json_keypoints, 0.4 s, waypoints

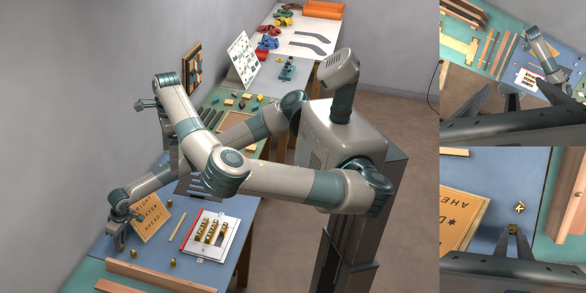R 768 -258 27, 9 -7 -99, 60 80 0, 19. L 569 -103 544, 0 0 -100, 0 -100 0, 128. Base. Camera 729 989 1359, -23 -79 -57, -96 26 3
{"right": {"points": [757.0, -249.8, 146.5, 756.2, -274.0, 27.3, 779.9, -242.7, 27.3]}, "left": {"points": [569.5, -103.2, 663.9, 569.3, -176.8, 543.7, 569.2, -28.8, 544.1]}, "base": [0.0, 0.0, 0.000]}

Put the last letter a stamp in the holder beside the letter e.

{"right": {"points": [750.6, -247.8, 189.4, 756.0, -264.2, 70.2, 767.8, -247.7, 70.2]}, "left": {"points": [569.4, -103.0, 663.9, 569.2, -176.8, 543.8, 569.2, -28.8, 544.0]}, "base": [0.0, -0.1, 0.000]}
